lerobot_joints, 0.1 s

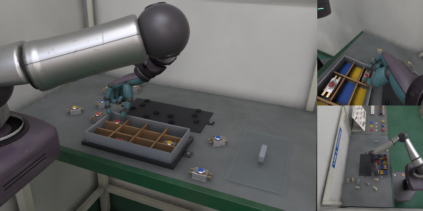R joints 64 75 67 89 -28 74 -76, 441 -66 60, -34 7 -94, 6 100 6, 20, tips 15 23 124, 15 72 125, 6 43 74, -10 41 65, -22 39 59. Torso joints 691. Camera -325 -510 501, 84 33 -43, 37 -93 0
{"j1.pos": 63.6, "j2.pos": 75.4, "j3.pos": 67.1, "j4.pos": 89.4, "j5.pos": -27.6, "j6.pos": 74.3, "j7.pos": -76.5, "grip.pos": 21, "thumb_x.pos": 14.9, "thumb_y.pos": 22.9, "thumb_z.pos": 124.3, "index_x.pos": 14.8, "index_y.pos": 71.9, "index_z.pos": 125.3, "middle_x.pos": 6.3, "middle_y.pos": 43.4, "middle_z.pos": 74.2, "ring_x.pos": -9.8, "ring_y.pos": 40.7, "ring_z.pos": 65.4, "little_x.pos": -21.9, "little_y.pos": 39.3, "little_z.pos": 59.0, "t1.pos": 690.8}

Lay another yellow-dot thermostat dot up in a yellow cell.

{"j1.pos": 57.6, "j2.pos": 72.4, "j3.pos": 69.8, "j4.pos": 87.3, "j5.pos": -26.3, "j6.pos": 80.6, "j7.pos": -77.0, "grip.pos": 19, "thumb_x.pos": 14.9, "thumb_y.pos": 23.9, "thumb_z.pos": 124.3, "index_x.pos": 14.8, "index_y.pos": 69.9, "index_z.pos": 125.3, "middle_x.pos": 6.1, "middle_y.pos": 43.0, "middle_z.pos": 73.4, "ring_x.pos": -9.8, "ring_y.pos": 40.0, "ring_z.pos": 65.6, "little_x.pos": -21.7, "little_y.pos": 39.1, "little_z.pos": 59.2, "t1.pos": 690.7}
